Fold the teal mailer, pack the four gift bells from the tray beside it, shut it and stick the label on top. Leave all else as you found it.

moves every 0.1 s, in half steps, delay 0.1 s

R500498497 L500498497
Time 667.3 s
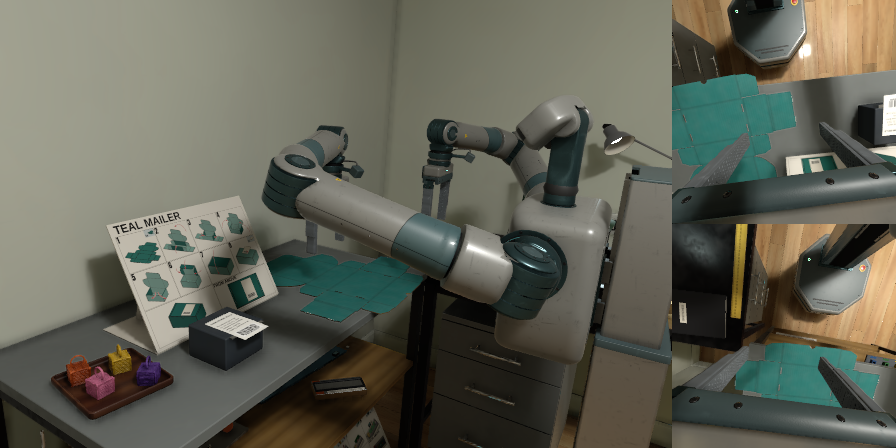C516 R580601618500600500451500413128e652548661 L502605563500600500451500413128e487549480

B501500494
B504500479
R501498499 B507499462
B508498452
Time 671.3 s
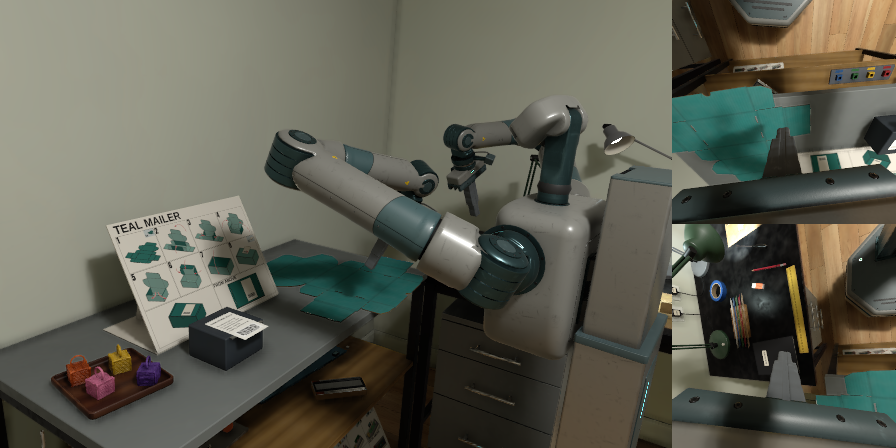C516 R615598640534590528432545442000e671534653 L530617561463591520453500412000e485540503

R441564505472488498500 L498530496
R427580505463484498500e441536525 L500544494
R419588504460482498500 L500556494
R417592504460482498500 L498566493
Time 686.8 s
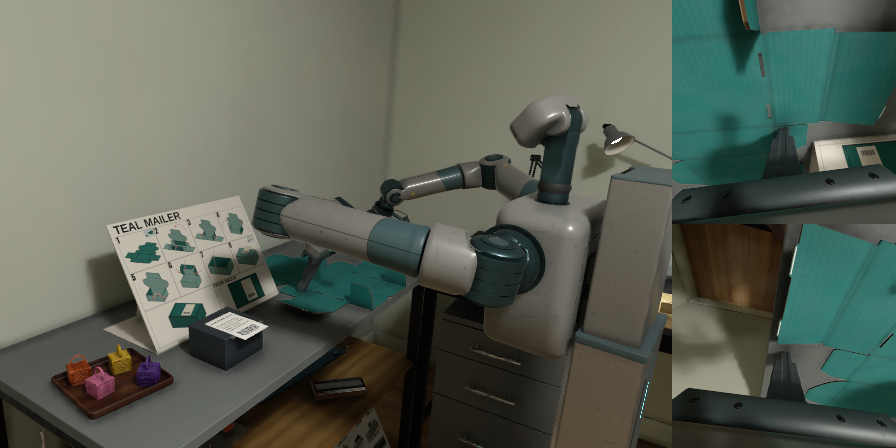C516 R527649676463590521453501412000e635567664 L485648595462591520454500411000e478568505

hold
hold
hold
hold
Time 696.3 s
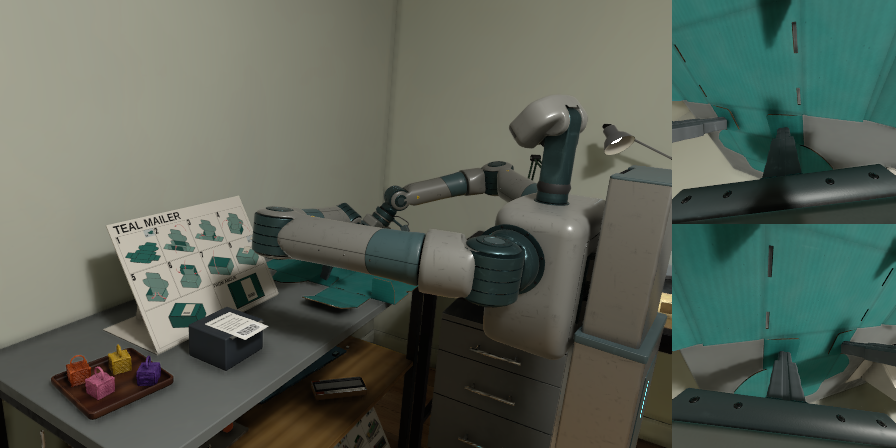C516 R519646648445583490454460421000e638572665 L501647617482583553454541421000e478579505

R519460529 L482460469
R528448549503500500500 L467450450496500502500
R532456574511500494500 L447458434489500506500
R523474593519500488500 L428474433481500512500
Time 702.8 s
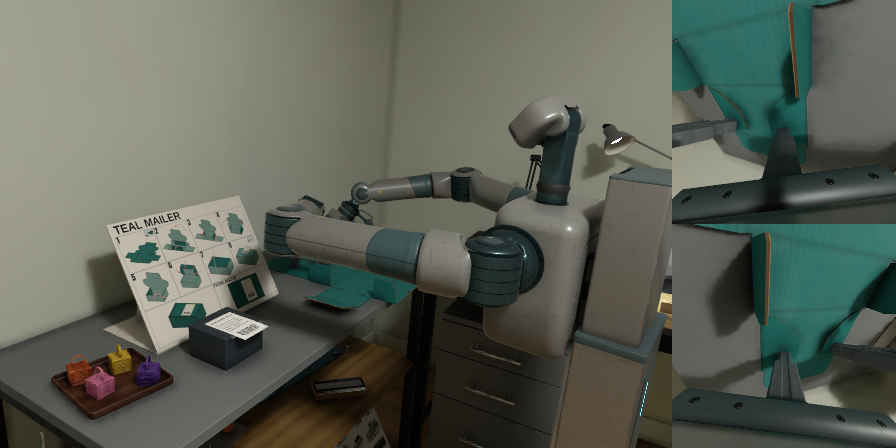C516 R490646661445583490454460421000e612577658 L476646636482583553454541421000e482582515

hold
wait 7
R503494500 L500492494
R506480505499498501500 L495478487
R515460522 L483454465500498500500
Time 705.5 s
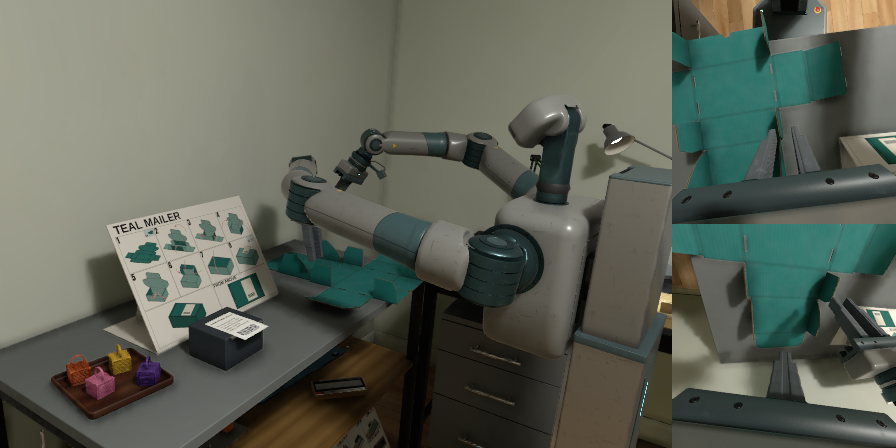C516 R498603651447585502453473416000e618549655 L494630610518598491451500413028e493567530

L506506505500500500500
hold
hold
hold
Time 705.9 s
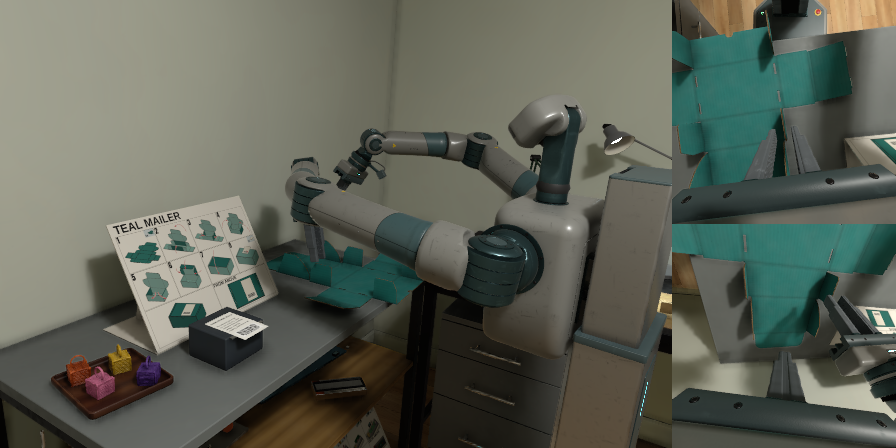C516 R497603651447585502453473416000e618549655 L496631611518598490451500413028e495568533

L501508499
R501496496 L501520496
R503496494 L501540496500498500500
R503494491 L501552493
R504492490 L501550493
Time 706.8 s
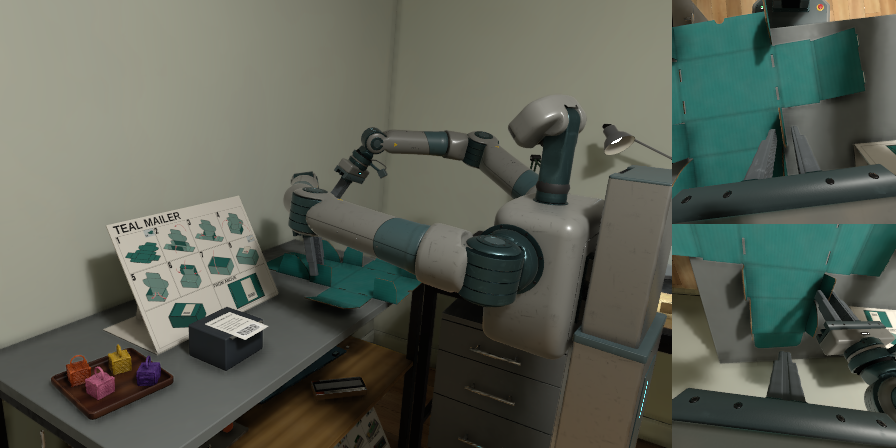C516 R498602649447585502453473416000e619548655 L496642611518598490452500413028e494574533

R508486480 L504490496510500515500
R511484480500498500500 L507486493513500521500
R511484480 L508484491514500524500e481468468
R511484480 L510484493516500526500
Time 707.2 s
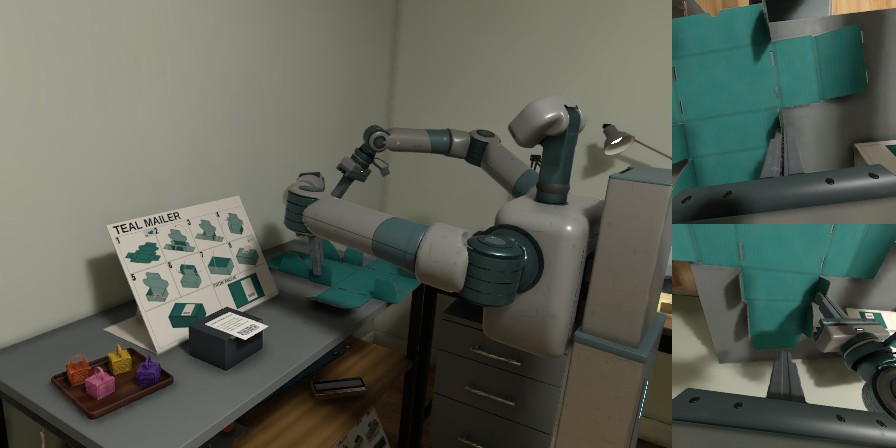C516 R500600646447585502453473416000e620546655 L496642611510599494452500412002e491572529

R508486483 L510486493517500529500
R507490484 L511486491518500531500
R505490486 L511486491518500533500
R505492489 L512486490520500538500
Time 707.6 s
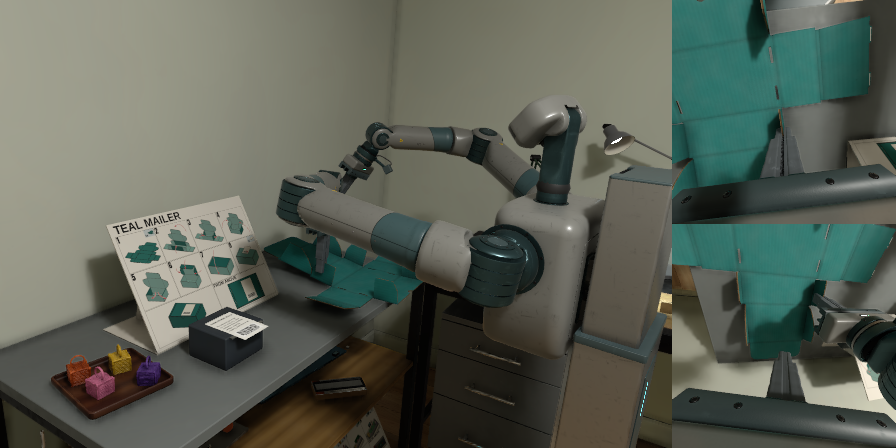C516 R501598644447585502454473416000e621545655 L498640610494600504452500412002e488566523

R504492490 L515488490521500539500
R503494491 L518488490524502542500
R501494493 L519490488524502542500
L521490487525502543500
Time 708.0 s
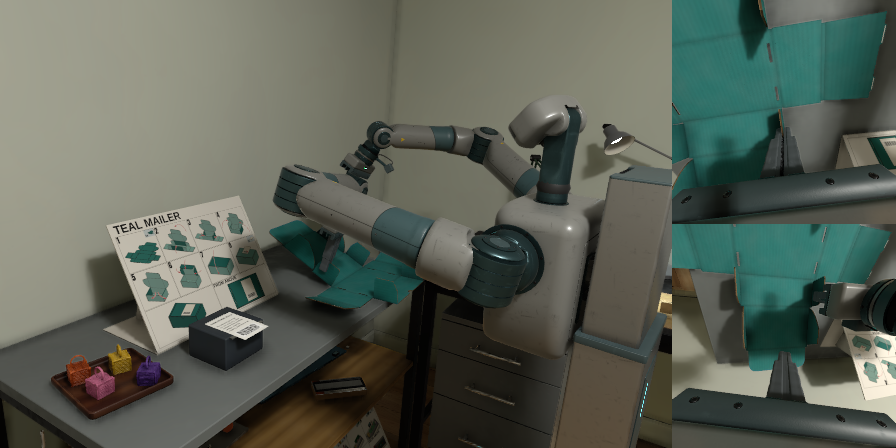C516 R502597642447585502454473416000e622545655 L500637608471594516452500412002e488559520

L521492487524500544500
L521496487524500544500
L521502487524500544500
L519508485523500543500
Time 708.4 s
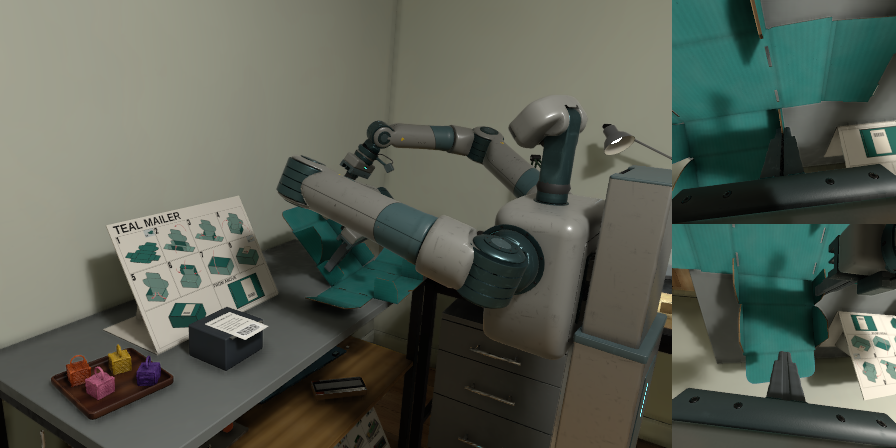C516 R502596642447585501454473416000e622544655 L504636606448580529452500412002e491555523

L518512487521500539500
L517518488518500536500
L517522488517500532500
L515526490514500526500e539534553
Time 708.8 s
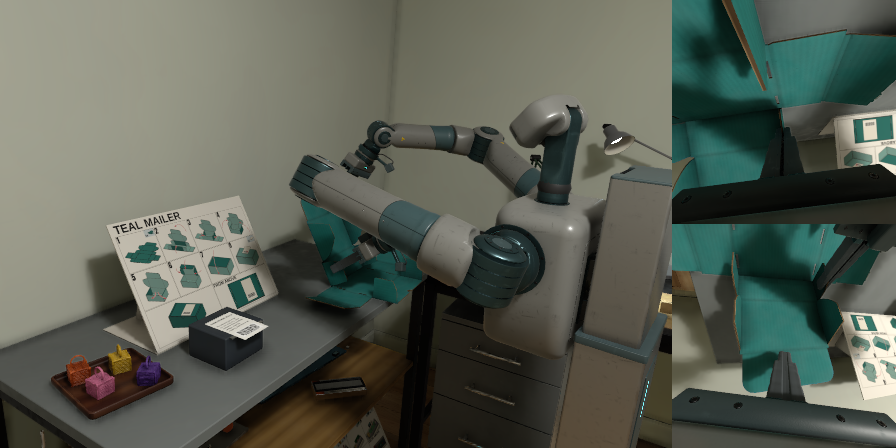C516 R502596642447585502454473416000e621544655 L507635604429558540452501412002e497556532

L515530490511500521500e541522550
L514532491505500510500e538508538
R496502502 L512536490e526502525
R489508506 L512538490
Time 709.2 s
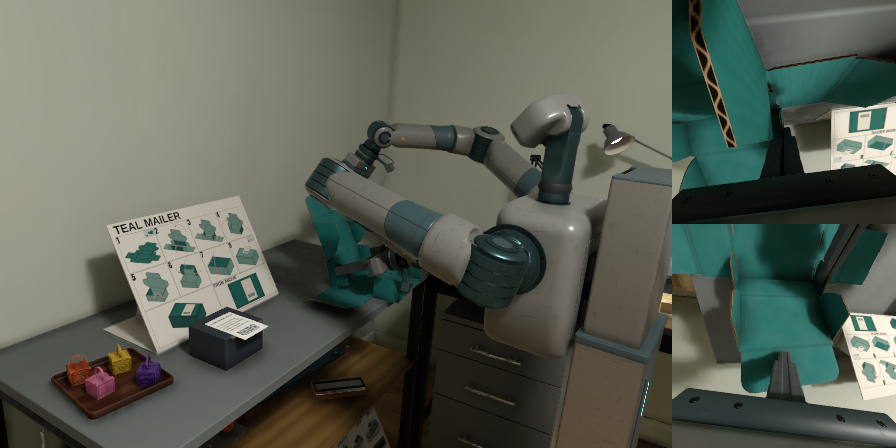C516 R502596641447585501454473416000e621544655 L510636603419538545452501412002e505559541

R479518511 L514540488
R461538521e466520495
R447560530e453534494
R440578535e446544493
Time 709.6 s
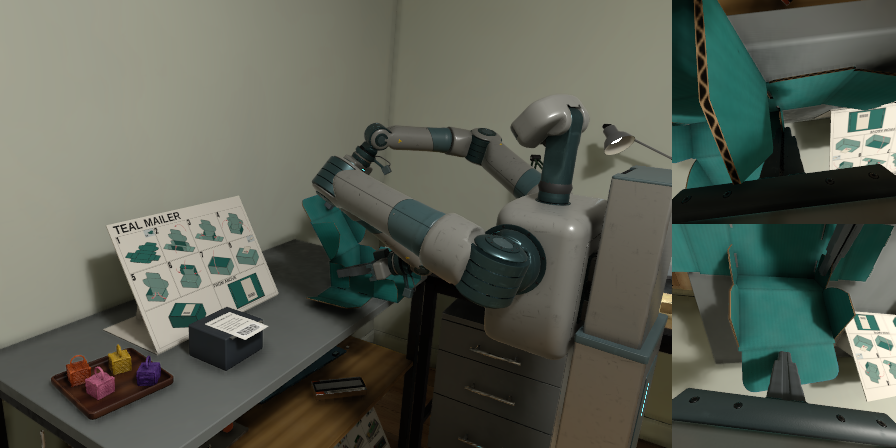C516 R500598643447585501454472416000e619546655 L512637602419536546451501413003e508559544

R443592532
R454602526 L501526496
R465608520
R479614511
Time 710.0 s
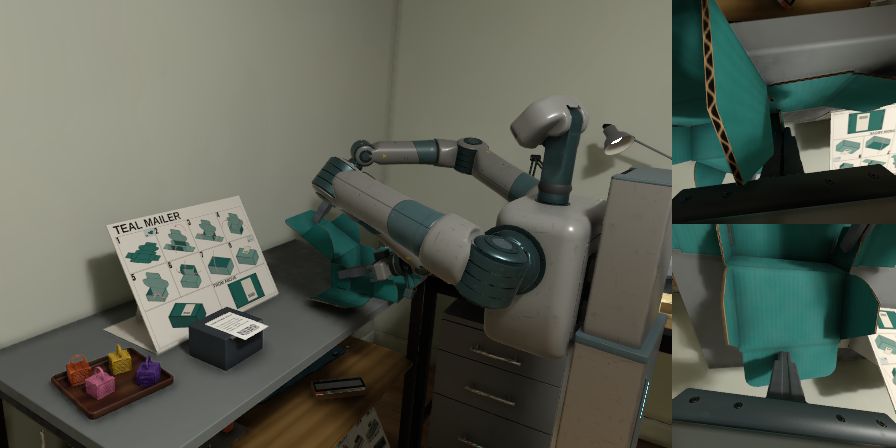C516 R489614649447585501454472416000e610555654 L512638602419537545452501413002e508559544

R493616502
R510612493e497552509
R521602487e507540510
R522576485
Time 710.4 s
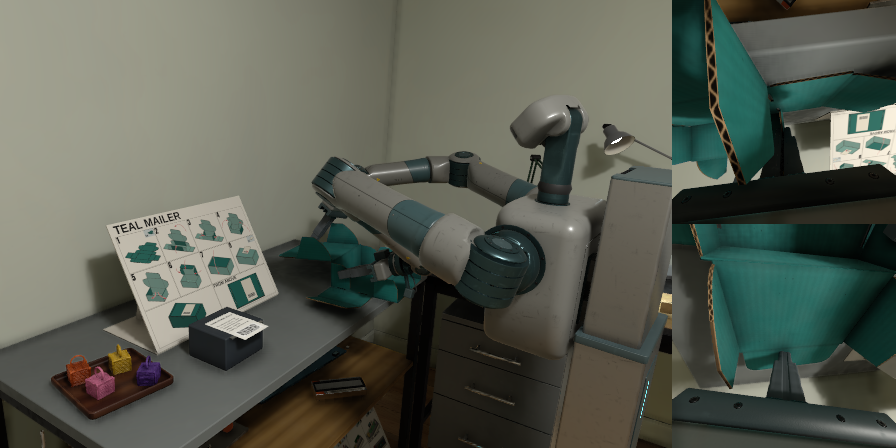C516 R487635650447585502454473416000e607565655 L512638602419537545452501413002e508559544

R521552487
R511530491
hold
R501510496
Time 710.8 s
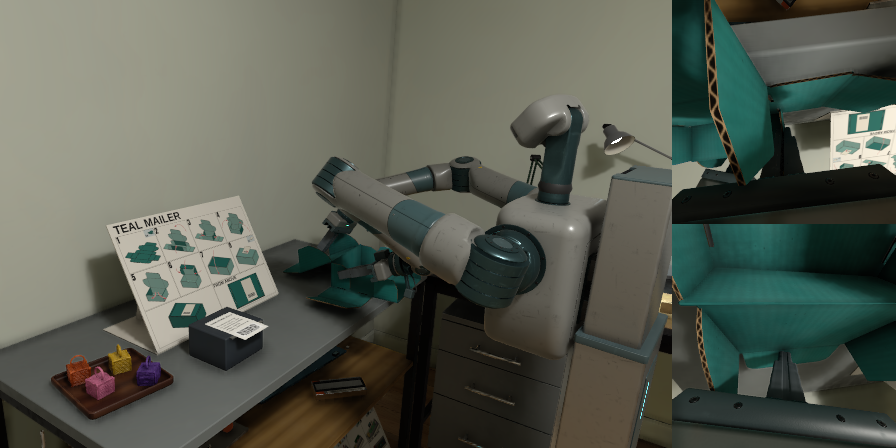C516 R491645648446584502454473416000e609569656 L512638602419537545452501413002e508559544

hold
hold
R504496496496504496500
R510480493493510493500
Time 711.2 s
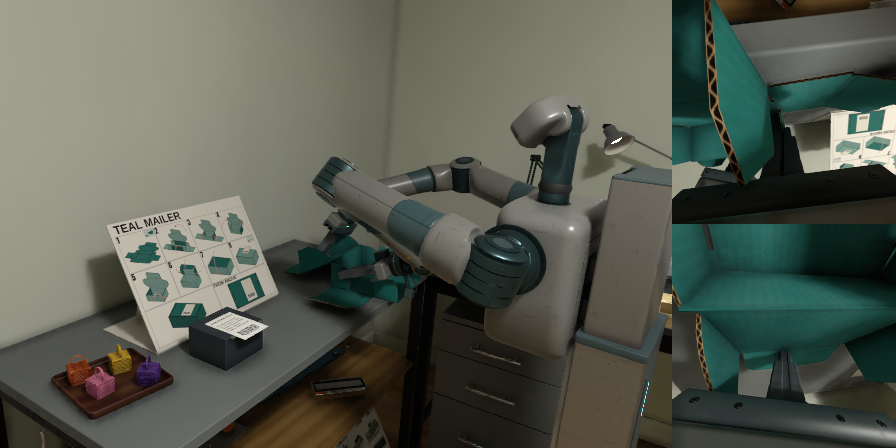C516 R491645648446584502454473416000e609569656 L512638602419537545452501413002e508559544

R521452489485522489500
R532426483478534485500
R542410479473542483500
R550410476471548478500
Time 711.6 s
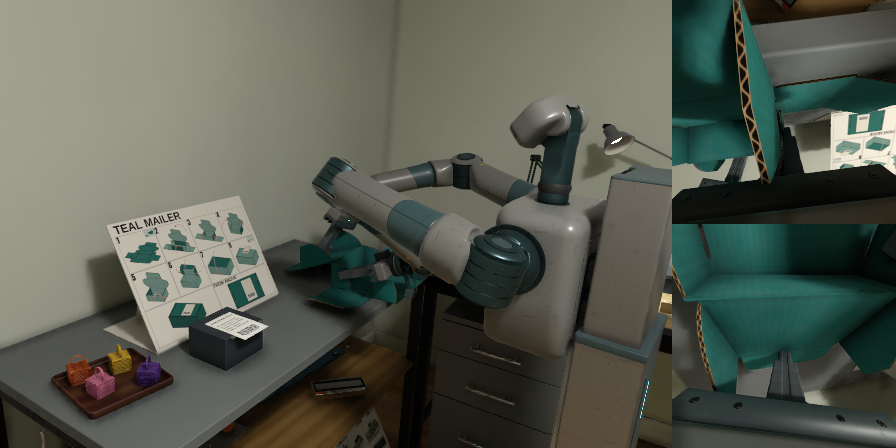C516 R494639647451587501443469424000e610564656 L513639602419538545452500413002e508559544

R557424471471548478500
R563436465471550478500e515446492
R568448462471548478500e521452495
R571452462471550478510
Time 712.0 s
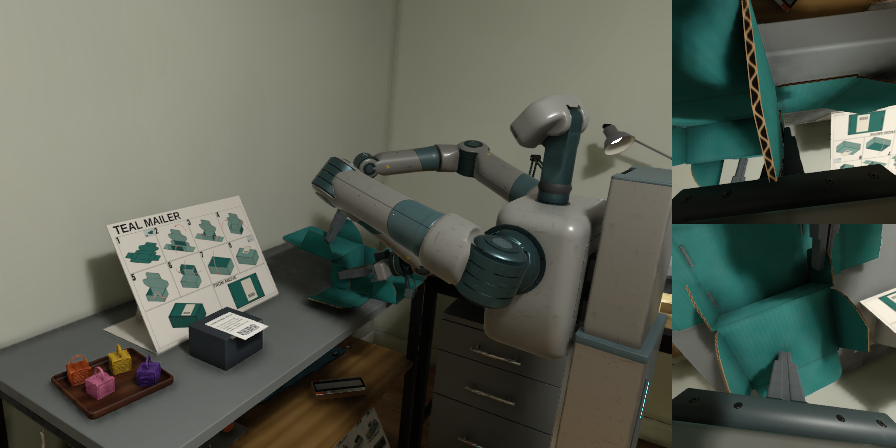C516 R504625643462593498420467450000e613554655 L512639602419538545451500413002e508559544

R572462466474550475508
R574470474476550472516
R573482483481550471500
R572492493488550469524
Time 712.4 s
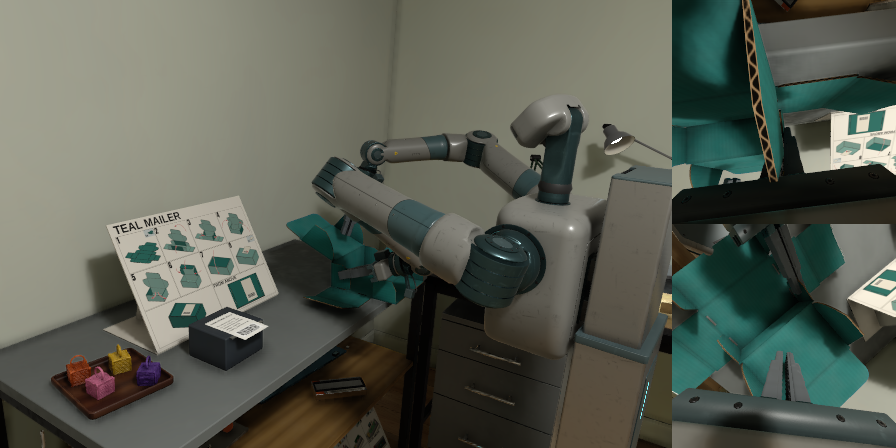C516 R517618637474596493405473482011e618547655 L512639602419538545451500413002e508559544

R571502501492552468500
R571508506495550465516e498478490
R571512509495550465500e495480490
R570514513495548465520
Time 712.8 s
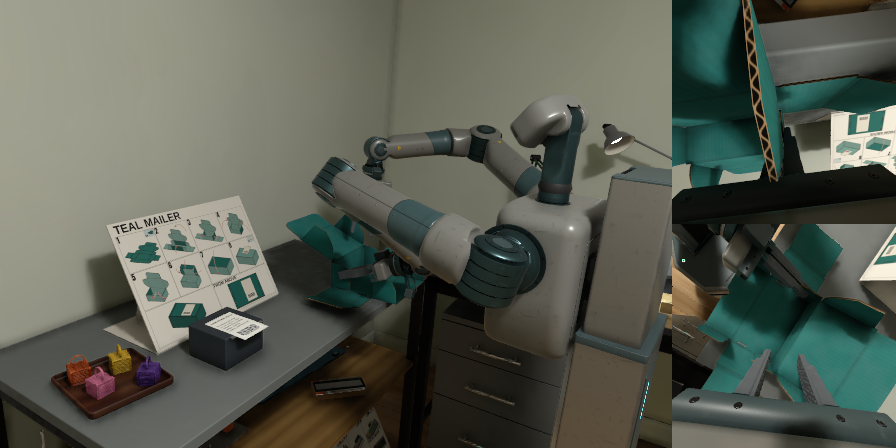C516 R529617637490599492401491514051e620543654 L512639602419538545451501413002e508559544

R567522522495542465500
R562532531495534468507
R545536531494522475500
R526530527495510485500
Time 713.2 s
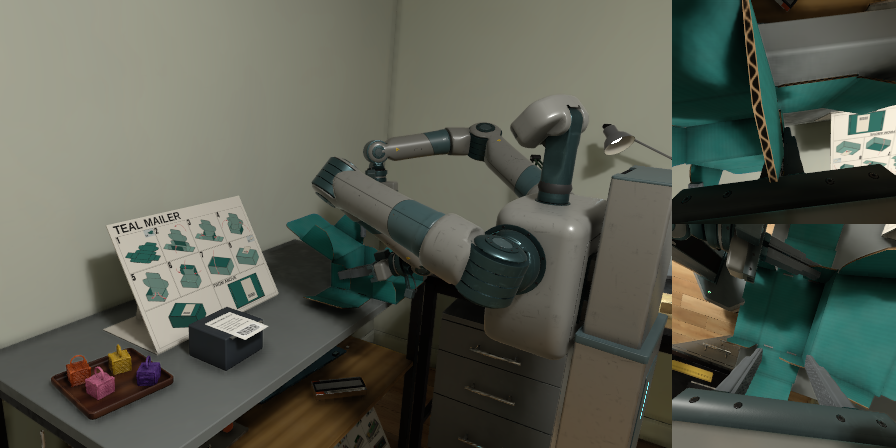C516 R541621641509599489409512539078e619542653 L512639602419538545451501413002e508559544

R510518515
hold
R500500500
hold
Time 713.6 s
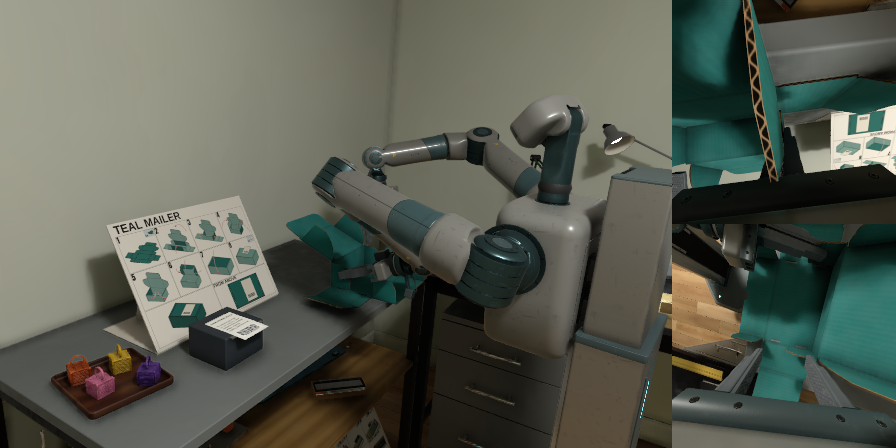C516 R545625645515598486412519543078e619545654 L512639602419538545451500413002e508559544

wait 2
R499500499
R497500500
hold
R497500500
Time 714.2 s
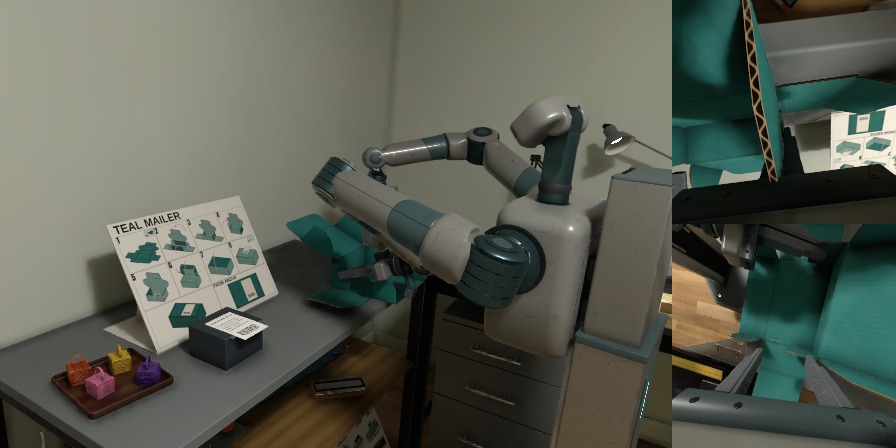C516 R545625645515598486412519543078e619545654 L512639602419538545451501413002e508559544

hold
hold
R505504491501506499500
R512510484501510499500
R515522484500510500500
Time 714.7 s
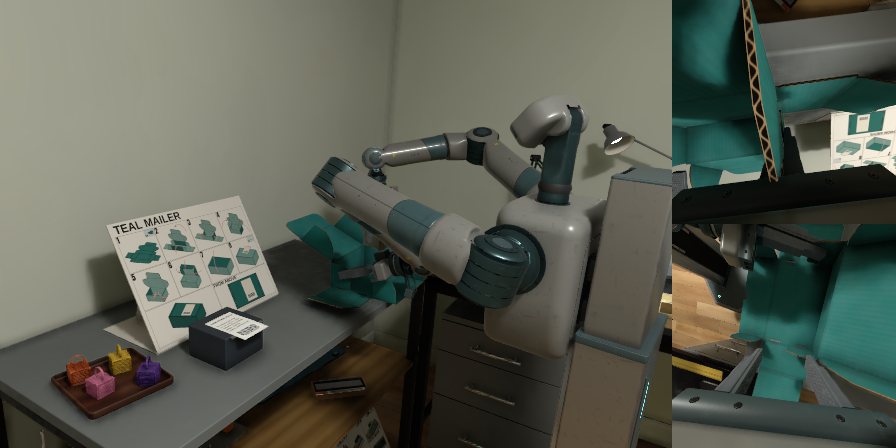C516 R545626644515598487413519545078e619545654 L512639602419538545451501413002e508559544

R511530488500506500500
R504532496
R500528497
hold
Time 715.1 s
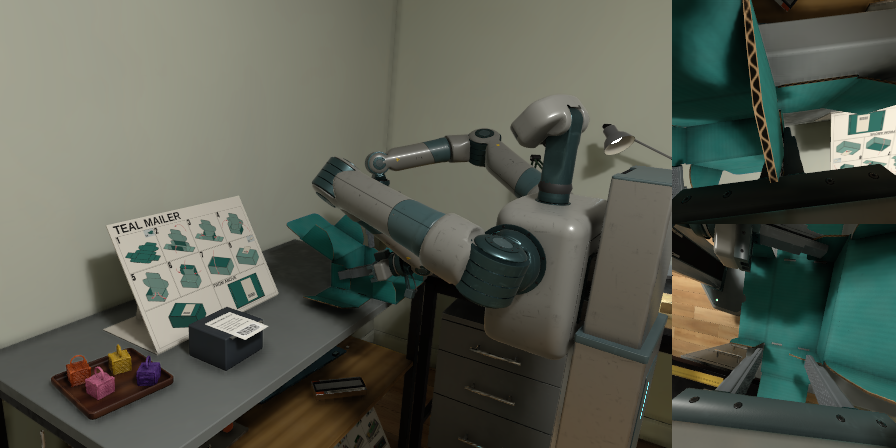C516 R547629643513598487414518548077e621546655 L513639602419538545451500413002e508559544

R501524499 L497520497494498492524
hold
L496514499
hold
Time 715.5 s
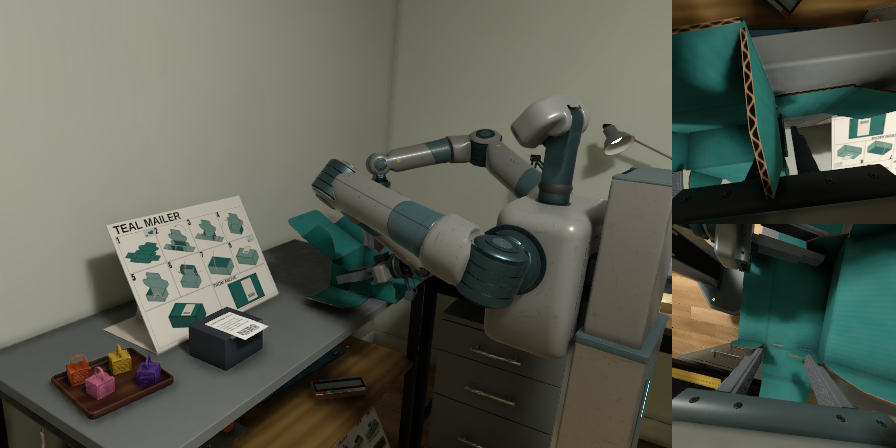C516 R546630643512598487414517548077e621547656 L512641602420540544452500412026e508561544

L503498497498500496500
L508492494
L517482488
L533464479497502494503e508462497
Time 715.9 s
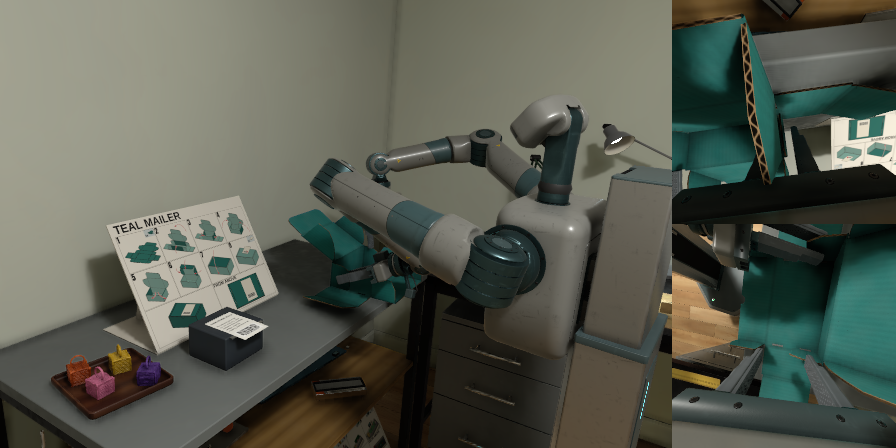C516 R546630643512599487414516548077e622547656 L513641601421542544452500412026e507560543

L550452470493504488500e518430492
L557448466485504475500e506414473
L557454466478502463500
L548464469473500453500
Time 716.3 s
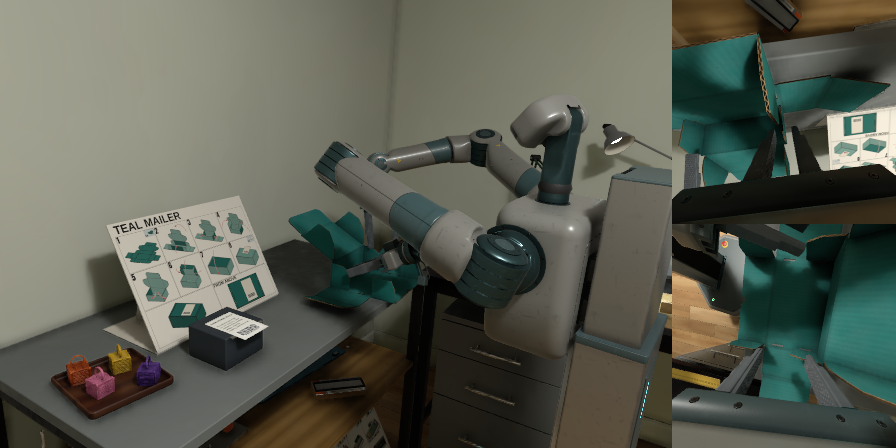C516 R546630643511599487414516548077e622547656 L522633596426552543450500413029e509550542

L543472472470500447500
L544478473470500447500
L550482470470500450500
L561492464476500458500
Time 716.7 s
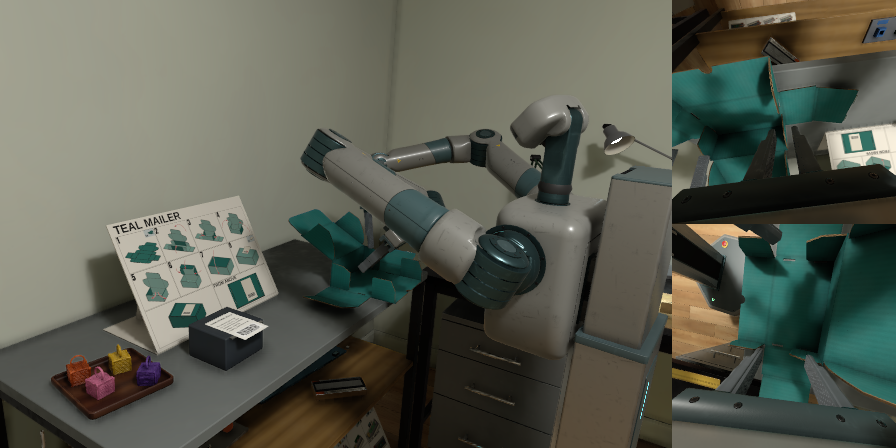C516 R546630643512599487414516548077e622547656 L530628591446578531450500413029e502542530

L568502460482500469500
L561510464491500483500
L544510473
L522508485
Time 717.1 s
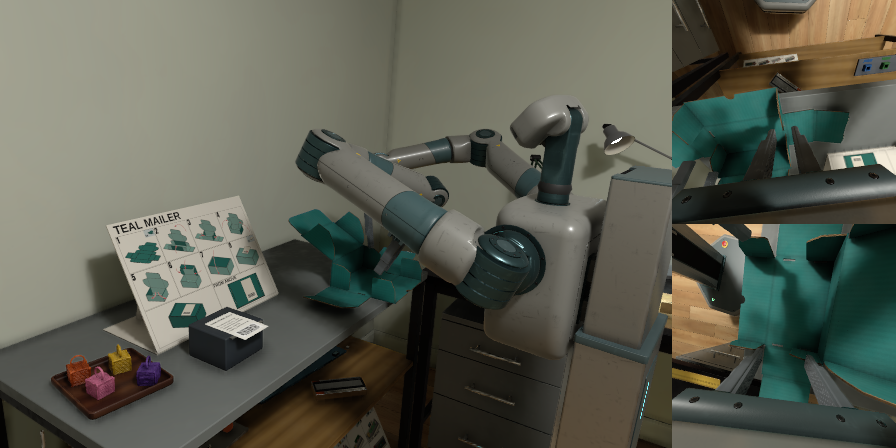C516 R546630643512599487414516548077e622547656 L541628585460589523450500413029e499542527

L508504494
L501502499
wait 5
L499500501
hold
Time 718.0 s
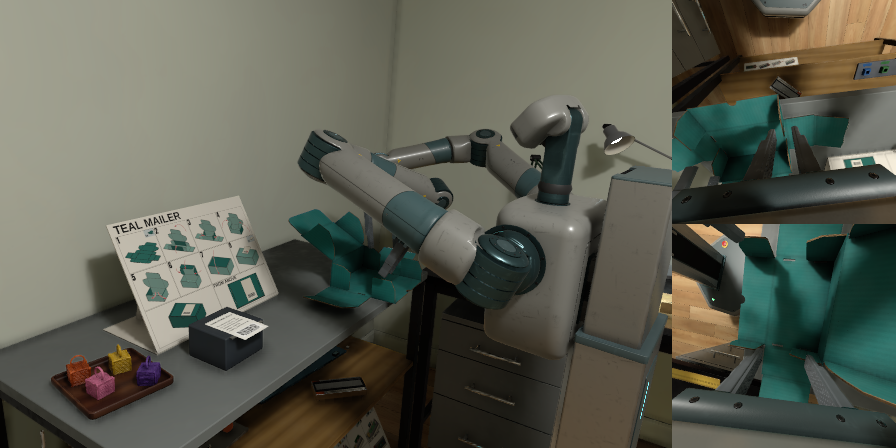C516 R546630643512599487414516548077e622547656 L543629584460589523450500413029e500542529

hold
L499500499
hold
L499502499
L500510500
L499522501
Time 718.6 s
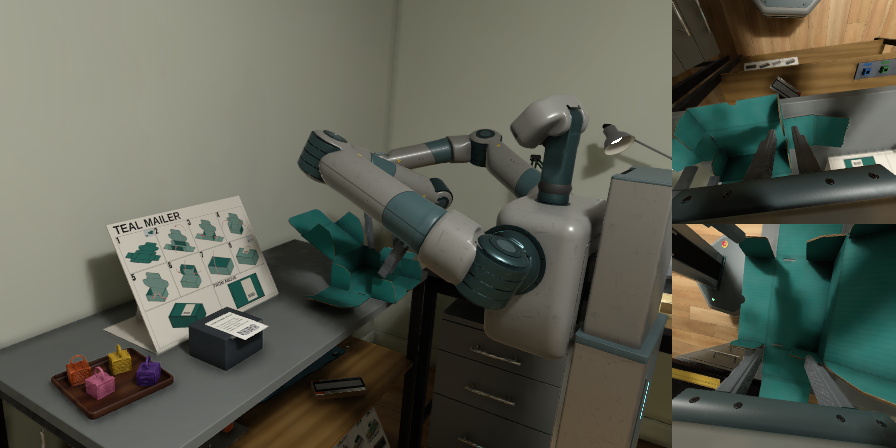C516 R546630643512599487414516548077e622547656 L543629584460589523450500413029e500542529

L499540501500498500500
L497554503
L497552503e499532516
L497542503500498500495
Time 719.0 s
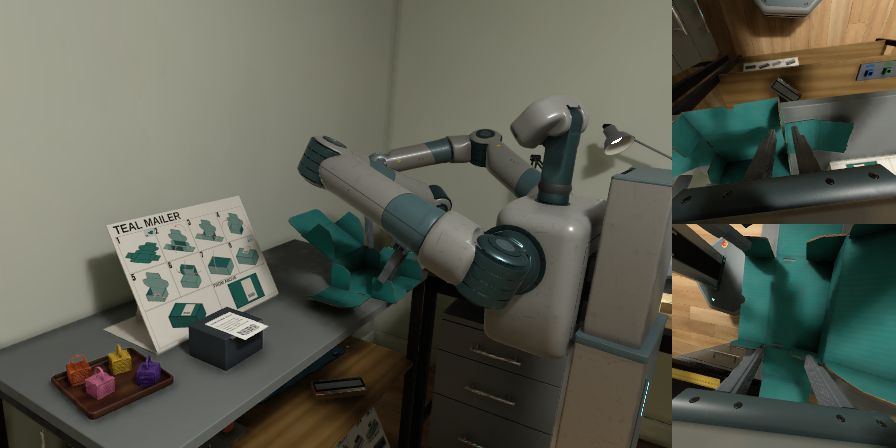C516 R546630643512599487414516548077e622547656 L543635585460589523451500413029e500546531

L499522501
L499510499500500500495
hold
L499500499500500500495
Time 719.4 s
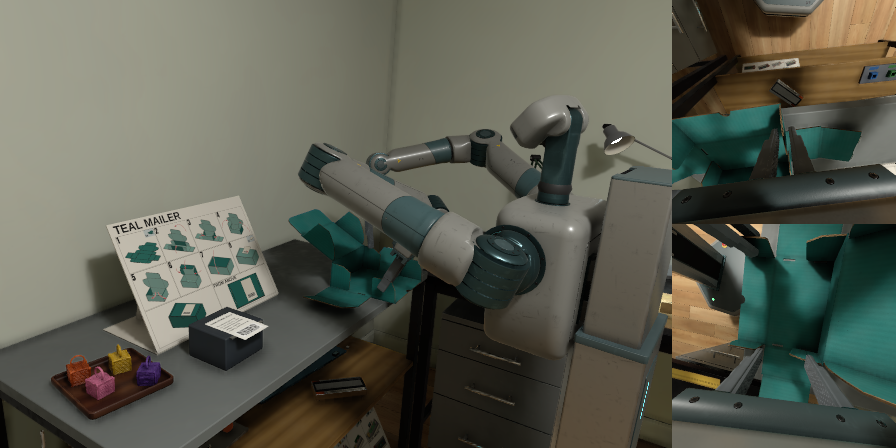C516 R546630643512599487414516548077e622547656 L542640585460589522451500413019e500550533

hold
L500500500500500500496
hold
L501498499500500500497
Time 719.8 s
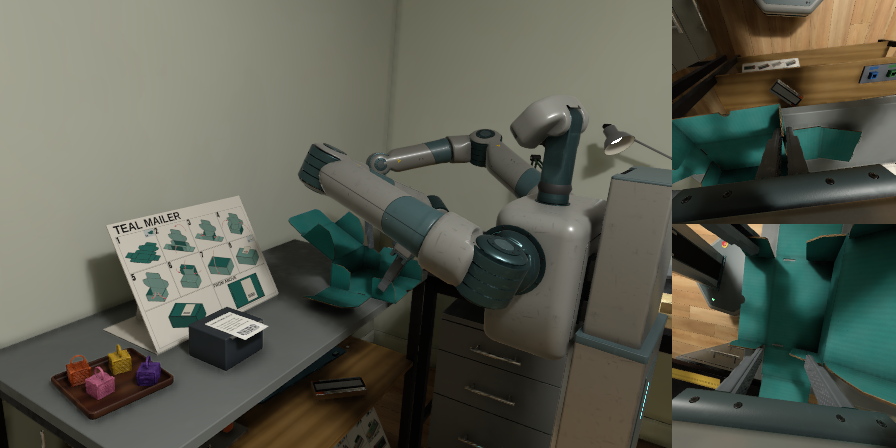C516 R546630643512599487414516548077e622547656 L542641585460589522451500413010e500550533

hold
L499498499500500497497
L497496500497500494500
L496494502494500489500
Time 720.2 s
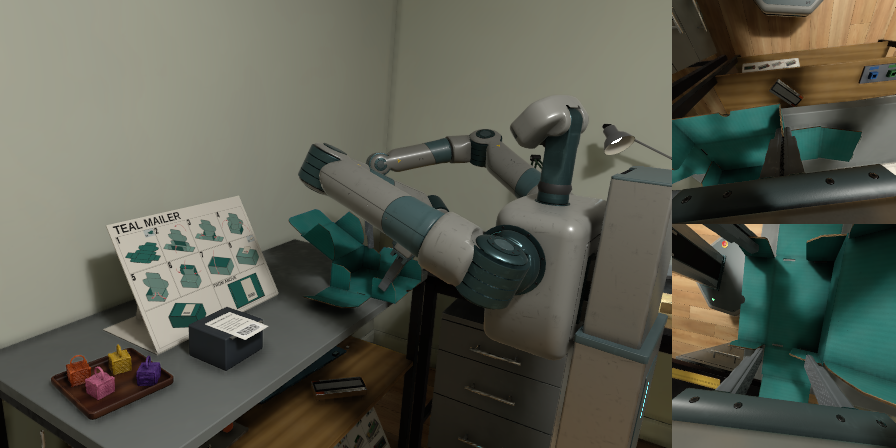C516 R546630643512599487414516548077e622547656 L542640585460589522451500413002e500550533

L493494502491500483500
L492494503489500479500
L492492503488500478504
L490492505485500475500
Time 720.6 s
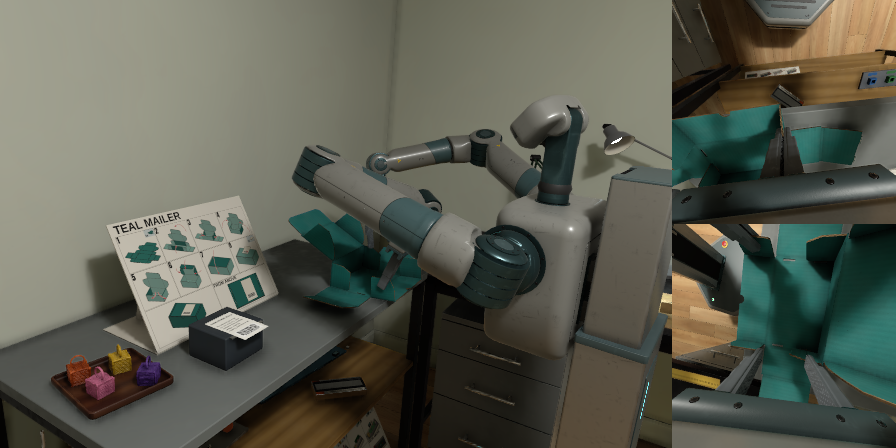C516 R546630643511599487414516548077e622547656 L541640586468593518451500413002e496551529

L487492505483500471500
L486490506482500467500
L483492509479500461500
L482494510476500456500
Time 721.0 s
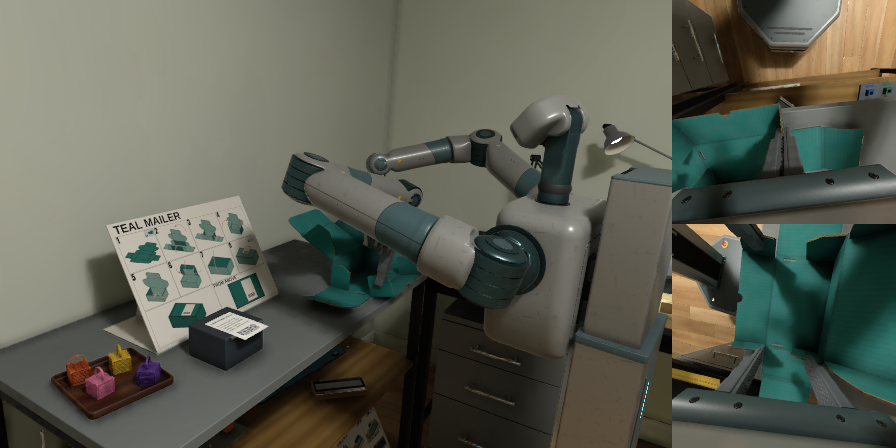C516 R546630643511599487414516548077e622547656 L539638587484598508451500413002e491554523

L479500511474498451500
L478504512473498450500
L475510512473498450500
L474516514474500454500
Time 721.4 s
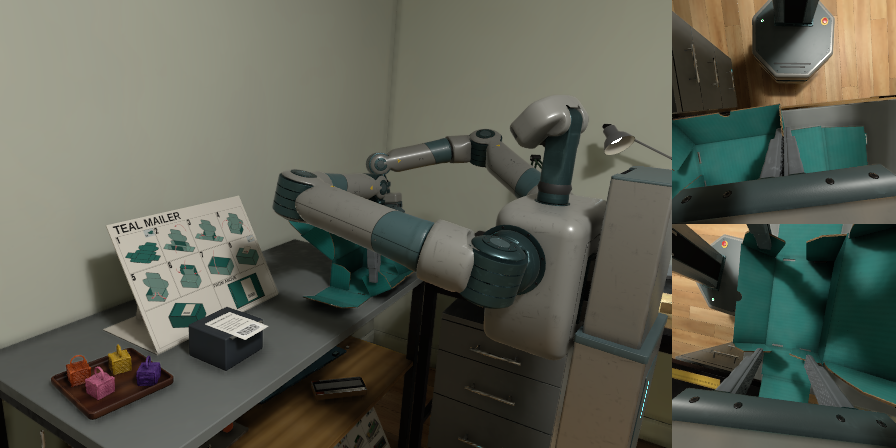C516 R546630643511599487414516548077e622547656 L536637589513599492451500413002e486564520

L472520515483500471500
L472524515
L471528517
L471532517503498506500
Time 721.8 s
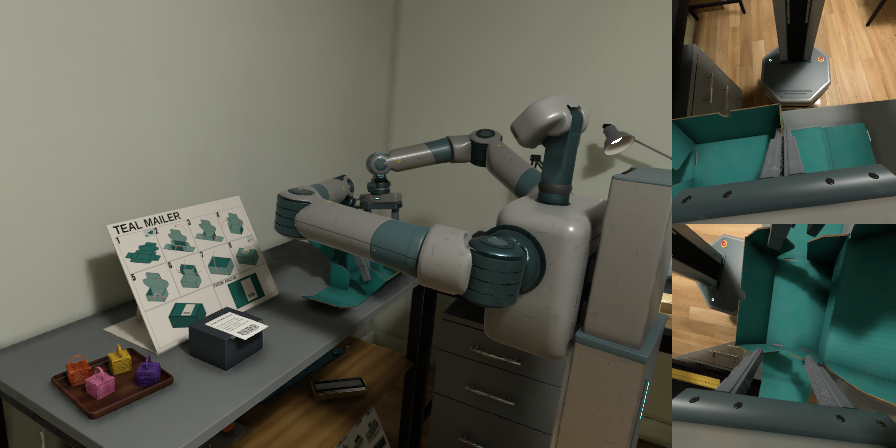C516 R546630643511599488414516549078e622547656 L532637591536591479450500413002e487574522

L471534517504496507504
L474536516504496507500e502506504
L479534513
L482532510
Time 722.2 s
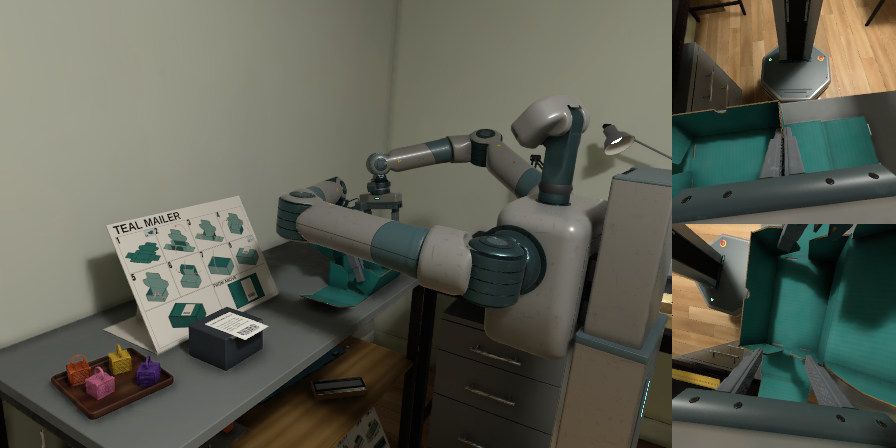C516 R546630643511599488414516549078e622547656 L528639593537590479450501413003e487575524

L486530509
L488530507
R504520496497498497500 L490528507
R503524497500498503503 L492526506
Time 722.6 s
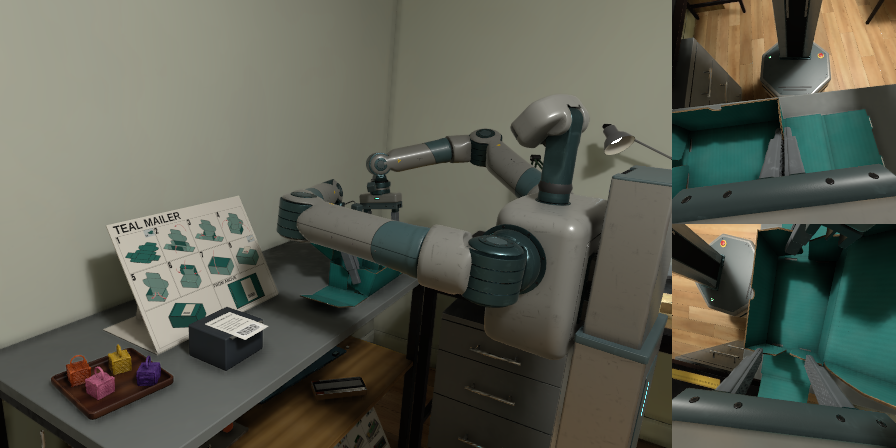C516 R546630643511599488414516549078e622547656 L525641594537591480451500413003e488576524

R497528500506498511500e514504505
R494532503509498517500e524502506
R496532504509498517500
R499530504506500511500
